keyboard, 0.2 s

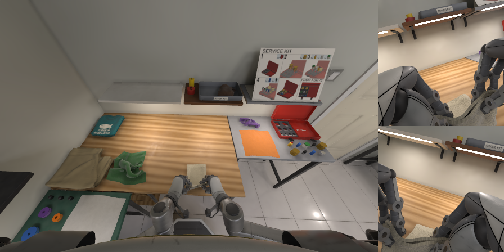R 77 733 229, -40 87 30, 4 -31 95, 0, tips 17 40 135, 26 54 136, 8 55 137, -11 47 128. L -1 731 225, 42 87 27, -4 31 -95, 1, tips 16 -36 135, 26 -51 135, 8 -55 137, -11 -51 131. Base. Head 0 48. Camera 837, 0 74 67, 100 0 0

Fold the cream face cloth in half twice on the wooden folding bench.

R> r6 w7 k3 L> d1 r5 w6 k3 x1
